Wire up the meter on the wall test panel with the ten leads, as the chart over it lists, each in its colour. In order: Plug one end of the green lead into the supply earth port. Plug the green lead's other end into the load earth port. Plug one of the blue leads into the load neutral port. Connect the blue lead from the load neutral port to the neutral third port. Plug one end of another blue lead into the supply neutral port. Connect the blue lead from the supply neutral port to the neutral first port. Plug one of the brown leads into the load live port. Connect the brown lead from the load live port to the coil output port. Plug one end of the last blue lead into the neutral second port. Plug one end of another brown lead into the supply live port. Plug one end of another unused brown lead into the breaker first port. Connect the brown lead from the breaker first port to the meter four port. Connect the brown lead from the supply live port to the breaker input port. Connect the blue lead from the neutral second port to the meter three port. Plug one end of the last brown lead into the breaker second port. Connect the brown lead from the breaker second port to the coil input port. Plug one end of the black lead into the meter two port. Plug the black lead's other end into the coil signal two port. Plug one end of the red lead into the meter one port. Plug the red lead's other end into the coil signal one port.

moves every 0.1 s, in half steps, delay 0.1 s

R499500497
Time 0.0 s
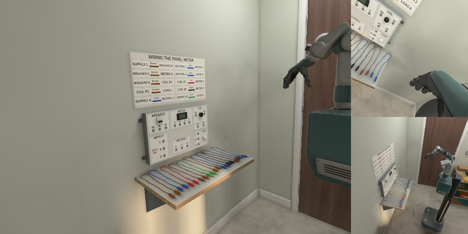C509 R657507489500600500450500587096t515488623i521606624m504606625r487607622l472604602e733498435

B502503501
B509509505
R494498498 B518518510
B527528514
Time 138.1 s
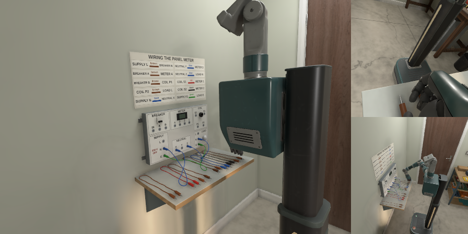C509 R597613530525596509496511401010t517529605i518564607m506543574r490540565l479539560e629519503

R507498507494552484500
R502500511489552483500
R496502517485550486500
R494502520483546486500
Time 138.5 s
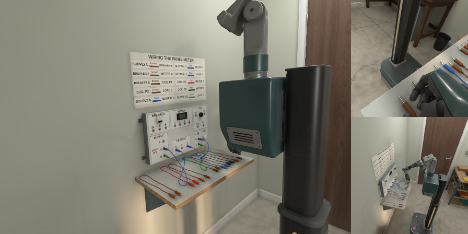C509 R599612532538592492459508409011t518528606i518566608m506543574r490540566l478539560e626522504

R495502516479542488500
R497504508479534491500
R499502502487518494500
R499498497497506498500
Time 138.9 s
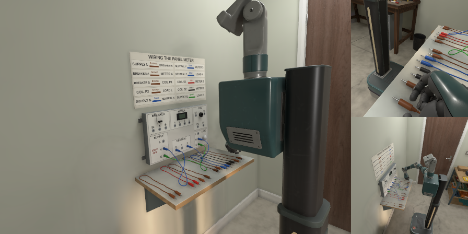C509 R597613535539586467435500424011t518528606i518566608m506543574r490540566l478539560e616529507

hold
hold
R498508489
R493516481
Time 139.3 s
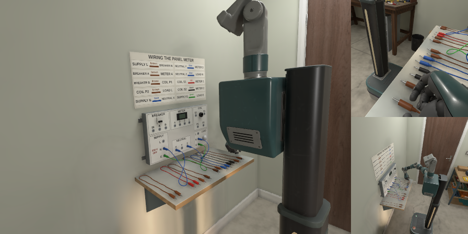C509 R597613534539586467435500424011t518528606i518566608m506543574r490540566l478539560e615530507

R494520477
R493522478
R495522485
R497522491
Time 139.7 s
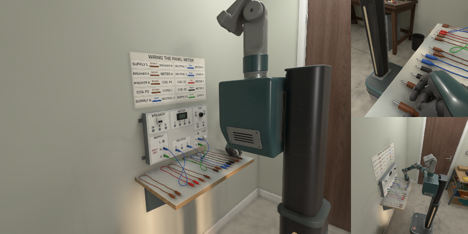C509 R596618530539586467435500424011t518528606i518566608m506543574r490540566l478539560e616531507

R499518494
R499512497500498500500t500503500i500497500
R499506497t500505500i500495500
R501504496
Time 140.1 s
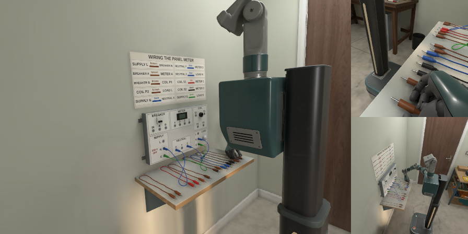C509 R596622530539586467435500424010t518529606i518565607m506543574r490540566l478539560e614533507

Ri500495500
Ri500496500
R502504497t499502501i500496501
Rt499502501i500496501
